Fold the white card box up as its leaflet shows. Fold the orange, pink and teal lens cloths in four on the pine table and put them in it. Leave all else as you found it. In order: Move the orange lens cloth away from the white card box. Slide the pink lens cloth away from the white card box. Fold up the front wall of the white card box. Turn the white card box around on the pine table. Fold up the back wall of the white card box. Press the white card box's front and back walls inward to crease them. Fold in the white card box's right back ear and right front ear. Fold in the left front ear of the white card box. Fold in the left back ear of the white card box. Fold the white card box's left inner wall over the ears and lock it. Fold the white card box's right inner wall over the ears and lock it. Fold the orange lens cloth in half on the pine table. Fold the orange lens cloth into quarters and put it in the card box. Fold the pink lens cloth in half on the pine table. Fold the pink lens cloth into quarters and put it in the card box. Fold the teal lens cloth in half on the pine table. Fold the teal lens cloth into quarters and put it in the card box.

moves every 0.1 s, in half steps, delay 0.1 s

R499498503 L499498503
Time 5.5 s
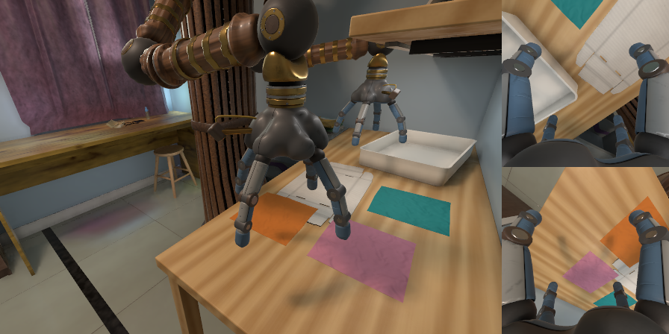C523 R515558336500600500566500575195t500390679i609500679m500609679r391500679e436493406 L602556444500600500433500425196t500610679i610500679m500390679r390500679e511491495

Ri503500499r497500499
Ri513500494r487500494
Ri523500489r477500489
Ri526500486r474500486
Ri522500486r478500486
Ri515500488r485500488
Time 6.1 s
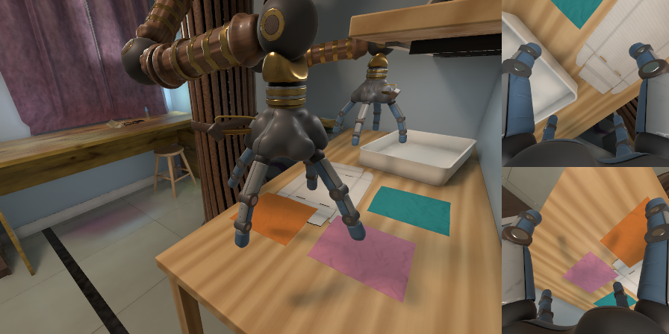C523 R515558336500600500566500575195t500390679i637500665m500609679r363500665e436493406 L602556444500600500434500425196t500610679i610500679m500390679r390500679e511491495

hold
hold
R500498504t500501500
R499498509500506500500t500506500m500494500
R497500514500512500500t500511500m500489500
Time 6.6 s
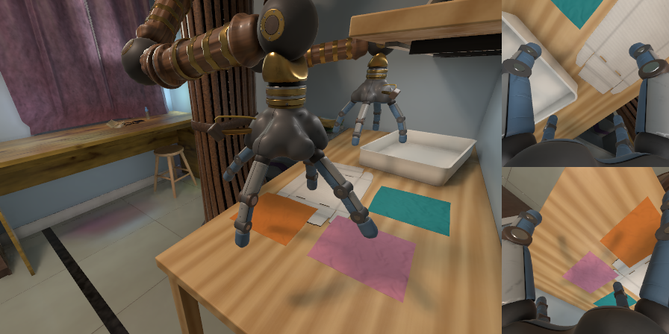C523 R515558337500600500568500574195t500392679i645500657m500608679r355500657e436494406 L602556444500600500434500425196t500610679i610500679m500390679r390500679e511491495

R495502518500514500500t500511500m500489500
R493502518500516500500t500509500m500489500
R493502520500518500500t500506500m500489500
R494506522498518501500t500505500m500489500
R494506522498518501500t500505500m500489500
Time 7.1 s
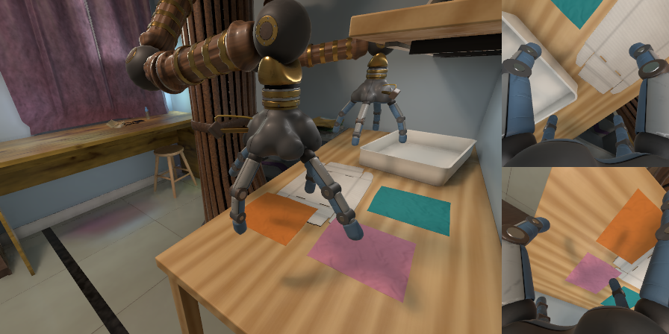C523 R513560341500600500578500562163t500407679i646500657m500589679r354500657e436498411 L602556444500600500434500425196t500610679i610500679m500390679r390500679e511491495

R492506523500520500500t500507500m500489500
R492508523500522500500t500508500m500489500
R493508525500524500500t500508500m500489500
R493508525500524500500t500508500m500489500
R493510525500524500500t500508500m500489500
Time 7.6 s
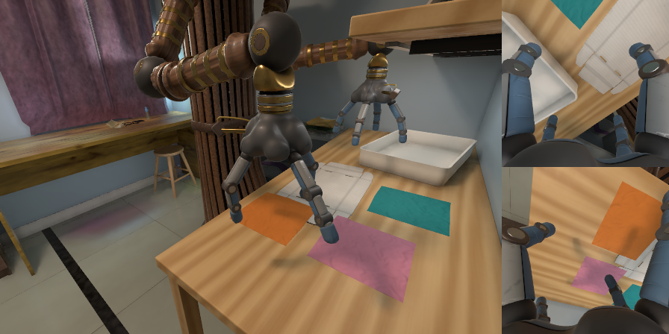C523 R511562347501600500590500544135t500418679i646500657m500573679r354500657e436504419 L602556444500600500434500425196t500610679i610500679m500390679r390500679e511491495

R491510525501526502500t500508500m500488500
R491512525501526502500t500508500m500495500
R493512525500526500500t500508500m500495500
R493512525500526500500t500510500m500496500
R491512525500526500500t500511500
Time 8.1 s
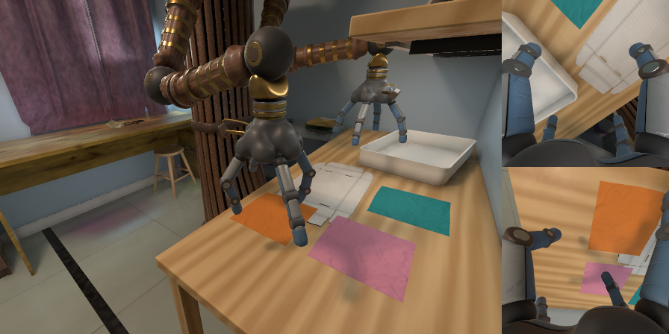C523 R509566353500600500598500520111t500432679i646500657m500562679r354500657e438510429 L602556444500600500434500425196t500610679i610500679m500390679r390500679e511491495

R491514525500528500500t500507499i498500502m500488498r502500502e506516528
R493516525500528500500t500502500i501500500m500499500r499500500
R493514525501526502500t500504499m500496499
R492514523501526502500t500502500m500504500
R492514523500528500500m500503500
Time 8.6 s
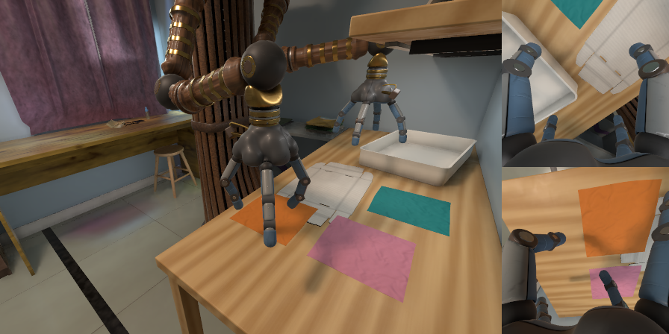C523 R507570359500600500600500494096t500440679i647500657m500556678r353500657e441516438 L602556444500600500434500425196t500610679i610500679m500390679r390500679e511491495

R492514523500528500500
R494514522498526501500
R493516520498524501500
R493518520501524502500
R495518519501524502500
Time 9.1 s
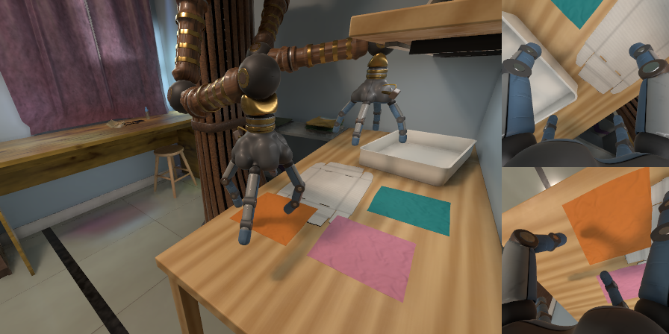C523 R506575364500600500595500469099t500440679i646500657m500559679r353500657e447520449 L602556444500600500434500425196t500610679i610500679m500390679r390500679e511491495

R495516518500524500500
R496516517500522500500
R496516515500522500500e528510529
R496514515500520500500e538510534
R496514515499518503500e543510534
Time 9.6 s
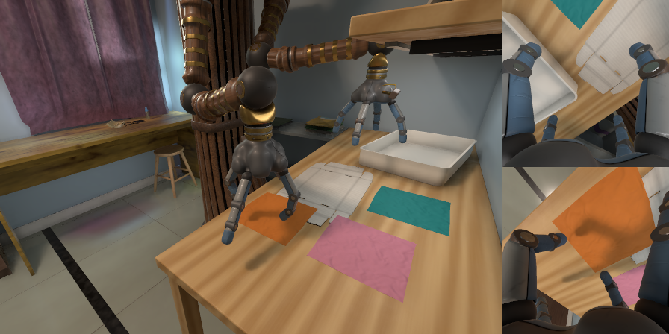C523 R505580368501600500586499449099t500440679i646500657m500559679r354500657e455524459 L602556444500600500434500425196t500610679i610500679m500390679r390500679e511491495

R496514515499518503500e536506528
R497514512500516500500e527504521
R496510511500514500500
R496508511498512501500
R499504507498508501500
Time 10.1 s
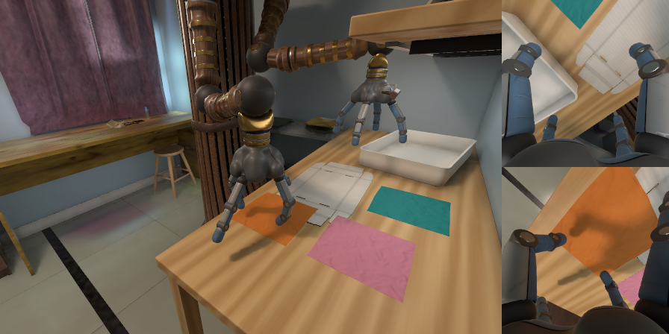C523 R504584370501600500578499437099t500440679i646500657m500559679r354500657e464525467 L602556444500600500434500425196t500610679i610500679m500390679r390500679e511491495

R500500504
hold
hold
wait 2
R498496505
hold
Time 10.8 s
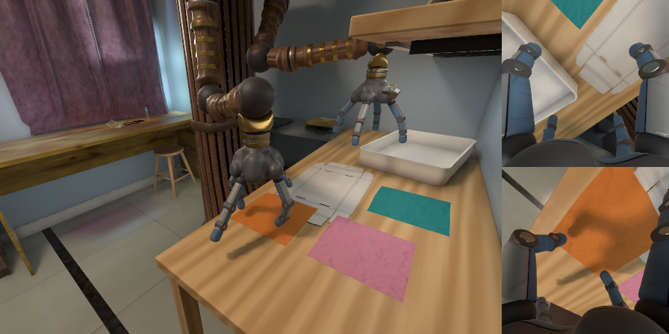C523 R504584371500600500577500436099t500440679i646500657m500559679r354500657e465525467 L602556444500600500434500425196t500610679i610500679m500390679r390500679e511491495

hold
R500498504
hold
hold
R499502503
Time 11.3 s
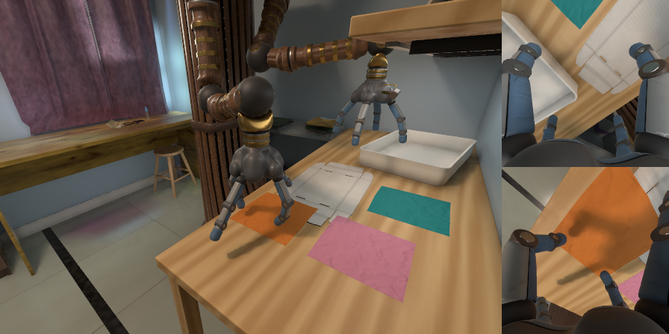C523 R504584371500600500577500436099t500440679i646500657m500559679r354500657e465525468 L602556444500600500434500425196t500610679i610500679m500390679r390500679e511491495

R499506503
R500506504
R500506504
R499506503
R501506502e499500492
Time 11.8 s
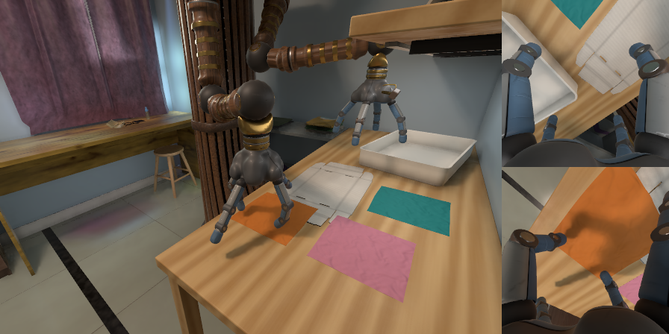C523 R503586371500600500577500436099t500440679i646500657m500559679r354500657e465525468 L602556444500600500434500425196t500610679i610500679m500390679r390500679e511491495

R501506502e499500494
R502506504e498500494
R497506503e497498493
R499506503e497498493
R499506503e497500493
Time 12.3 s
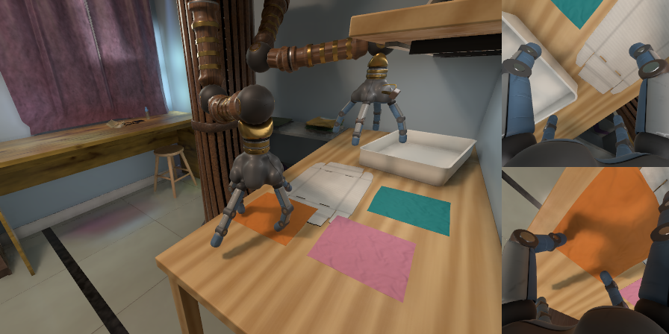C523 R504588371500600500577500436099t500440679i646500657m500559679r354500657e466525468 L602556444500600500434500425196t500610679i610500679m500390679r390500679e511490495

R499506503500500500500e497500493
R499506503
R501506502
R499498503
hold
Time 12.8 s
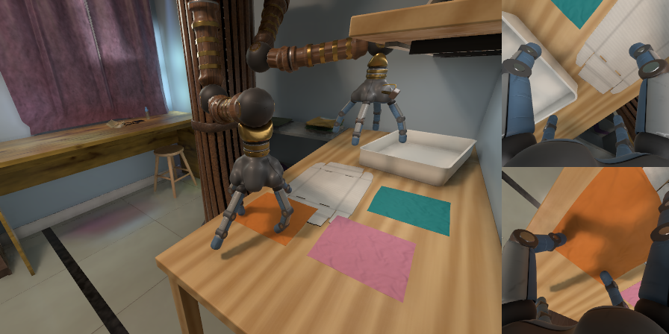C523 R503589371500600500577500436100t500440679i646500657m500559678r354500657e466525468 L602556444500600500434500425196t500610679i610500679m500390679r390500679e511491495

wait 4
Rm500501501
hold
R501500502
hold
R500502504
hold
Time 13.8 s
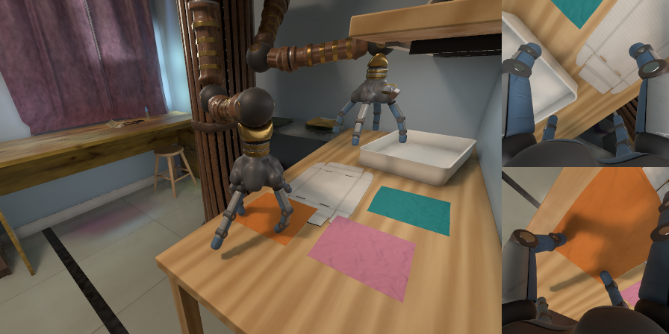C523 R503589371501600500577499436099t500440679i646500657m500559679r354500657e466525469 L602556444500600500434500425196t500610679i610500679m500390679r390500679e511491495

Rm499502500
R501500502
hold
Rm500502501
hold
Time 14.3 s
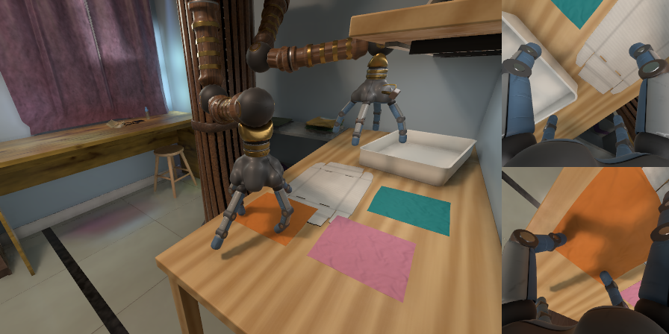C523 R504589371501600500577499436099t500440679i646500657m500559679r354500657e466525468 L602556444500600500434500425196t500610679i610500679m500390679r390500679e511491495

hold
R498500501
R494500496
R490500491
R488502488501500502500m499502500
R486502487
R485502485
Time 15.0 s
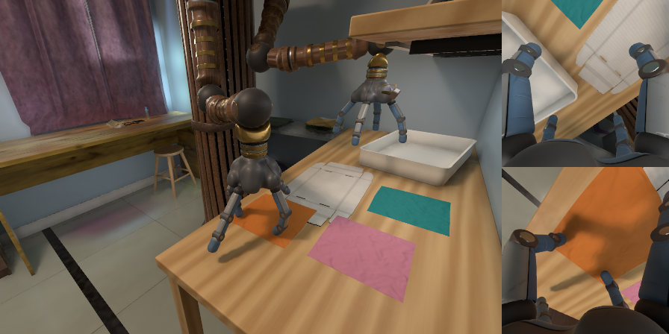C523 R501589368500600500577500436100t500440679i646500657m501560679r354500657e464525465 L602556444500600500434500425196t500610679i610500679m500390679r390500679e511491495

R484500483
R482500484
R481502482m498501501
R481502480
R481500480
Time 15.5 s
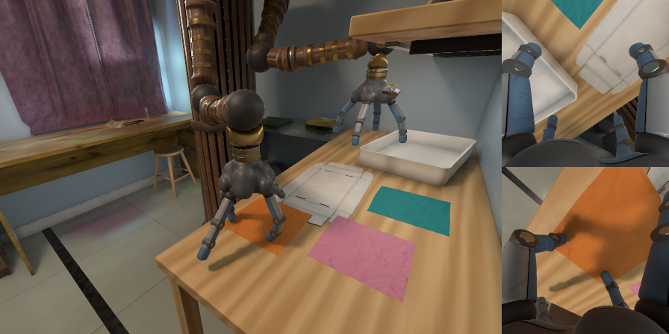C523 R497589362500600500577500436100t500440679i646500657m501560679r354500657e460524460 L602556444500600500434500425196t500610679i610500679m500390679r390500679e511491495

R480500478m497501501
R480502478
R480502478
R480502478
R480502478
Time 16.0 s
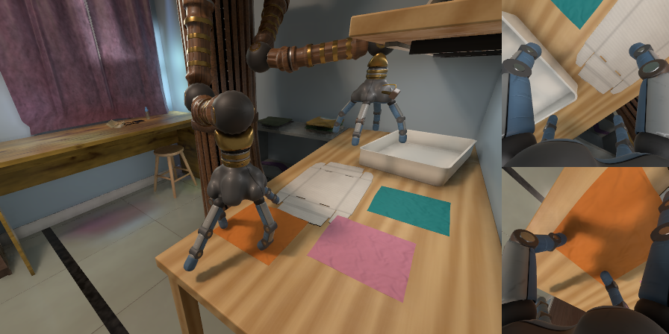C523 R492589356500600500577499436100t500440679i646500657m500560679r354500657e455523454 L602556444500600500434500425196t500610679i610500679m500390679r390500679e511491495

R478502479
R479502481m498500500
R481502480
R483502481
R483502481
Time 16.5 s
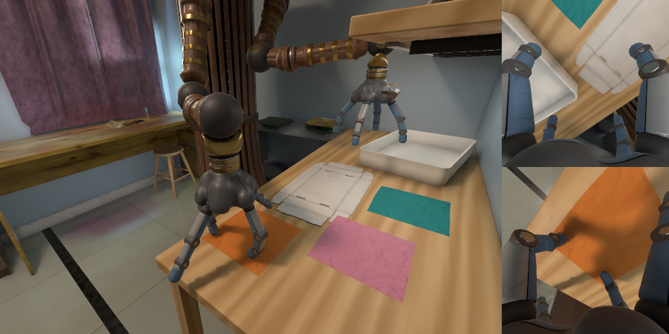C523 R487589350500600500577500436100t500440679i646500657m500560679r354500657e452521448 L602556444500600500434500425196t500610679i610500679m500390679r390500679e511491495

R482502484m498501501
R485502485
R485502485
R486502487
R487502490
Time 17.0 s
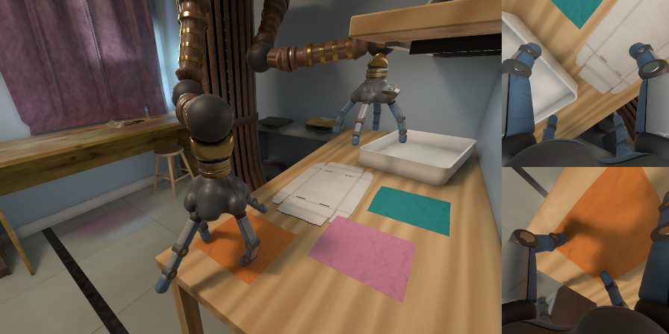C523 R483589345500600500577500436099t500440679i646500657m500559679r354500657e449519444 L602556444500600500434500425196t500610679i610500679m500390679r390500679e511491495

R491502493
Rt500499501m499501501
R498502501
hold
Rm499502501
R501490502500500500500
